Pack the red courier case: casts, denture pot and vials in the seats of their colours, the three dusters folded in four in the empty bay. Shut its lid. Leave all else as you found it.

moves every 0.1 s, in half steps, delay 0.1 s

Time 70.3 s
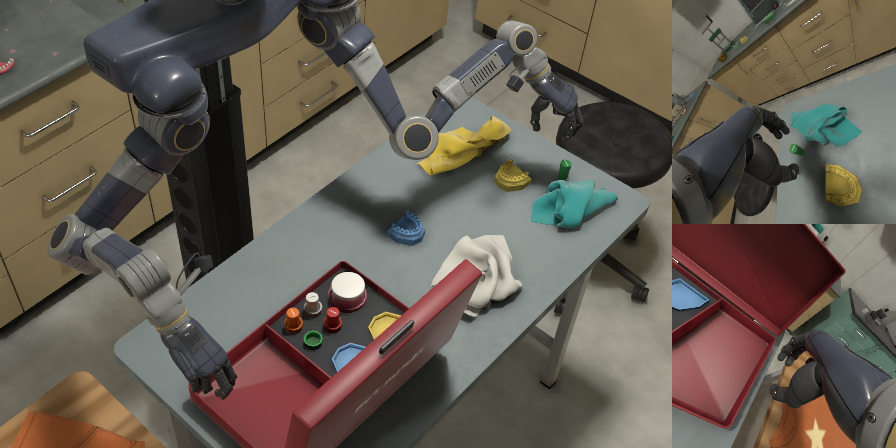C547 R450842473501600500575499434038t515520624i524574625m506573625r490540566l478539560e382828537 L620845639500600499407501536049t514485624i524421626m507421625r490460566l478461560e542827613

hold
hold
hold
hold
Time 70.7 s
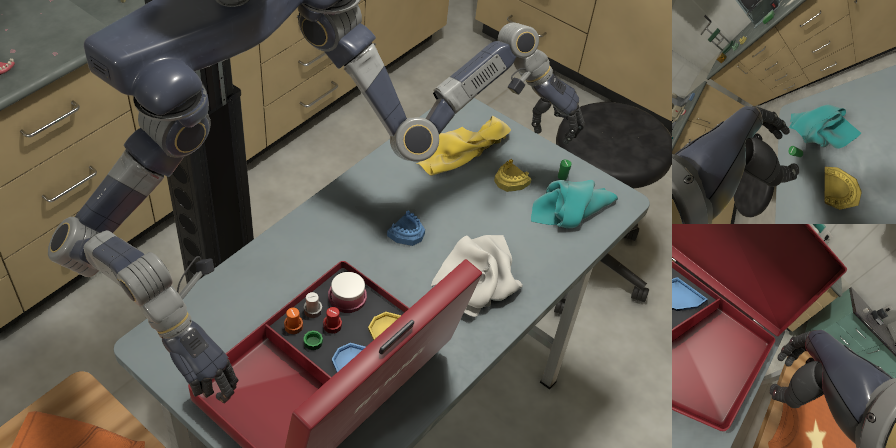C547 R450842472500600500575500434038t515520624i524574625m506573625r490540566l478539560e382828537 L621845638500600500407500536049t514485624i524421626m507421625r490460566l478461560e542827612

L503502504
L522516509500496500500
L543530517500490500500
L553542524500488500500
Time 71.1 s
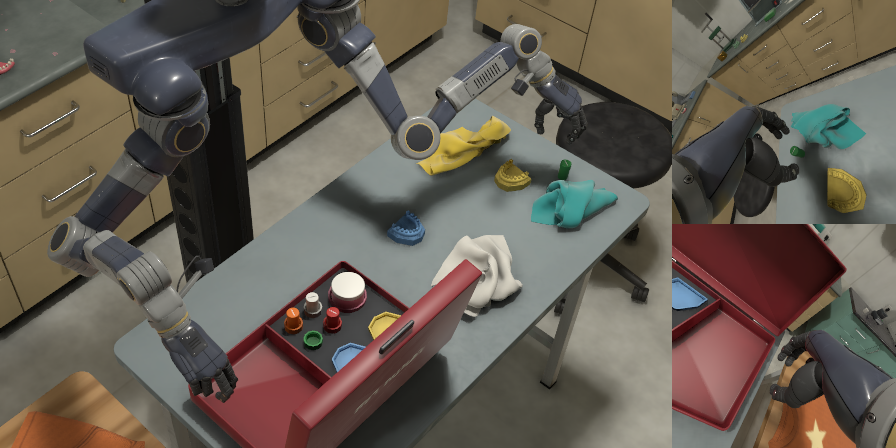C547 R450842472501600500575500434038t515520624i524574625m506573625r490540566l478539560e382828537 L624847639500600500406500534049t514485624i524421626m507421625r490460566l478461560e542827613

L554550525500488500500
L539556520
L520556510
L509550505
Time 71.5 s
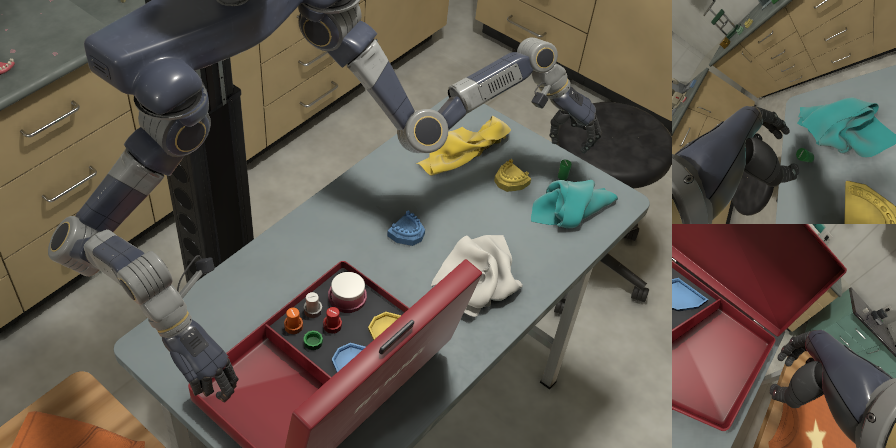C547 R450842472500600500575500434038t515520624i524574625m506573625r490540566l478539560e382828537 L634859643499600499404499528049t514485624i524421626m507420625r490460566l478461560e546827618

L505542503
L504524502
hold
hold
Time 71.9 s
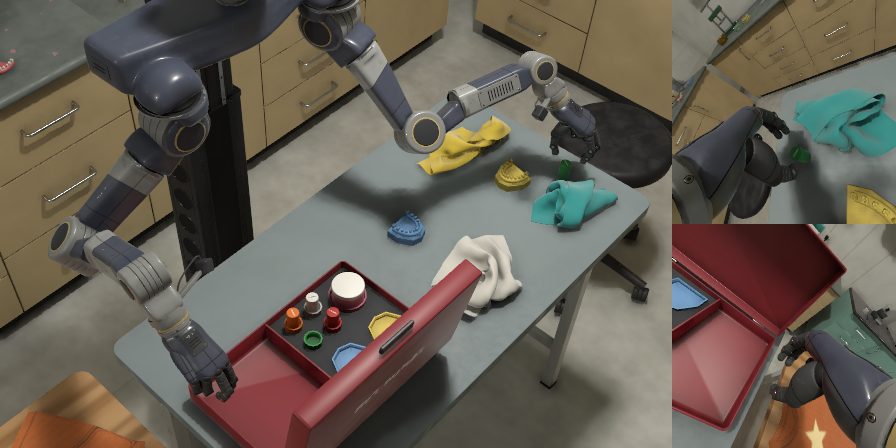C547 R450842472500600500575500434038t515520624i524574625m506573625r490540566l478539560e382828537 L635866643500600500404500528049t514485624i524421626m507420625r490460566l478461560e545829620

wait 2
L499510502i500501500m500501500
L498522504t501499500e495502497
L496530503t501495500i500503500m499502500r500500499l500500499
L497532501t500498500m500502500r500501500l501500500
